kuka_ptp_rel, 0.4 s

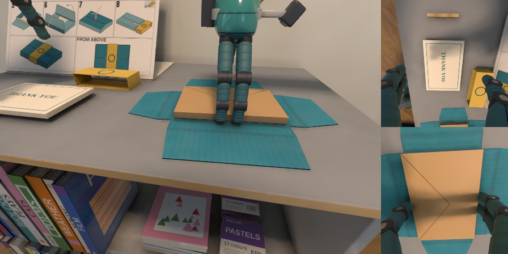R joints 115 39 -78 101 87 -87 -98, 468 12 74, 0 0 -100, -100 -8 0, 109, tips 0 -64 146, 12 63 147, -12 63 147. L joints 116 108 -80 124 -77 83 41, 417 358 165, 0 0 -100, 100 -3 0, 126, tips 0 75 145, 12 -74 147, -12 -74 147. Torso joints 299. Base. Head 11 32. Camera 174 17 190, 84 16 -52, 19 -98 0

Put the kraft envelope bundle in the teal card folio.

R: PTP_REL {A1 -0.18, A2 -0.08, A3 -0.12, A4 -0.09, A5 -0.20, A6 0.15, A7 -0.04}
R: GRIP(94.9)
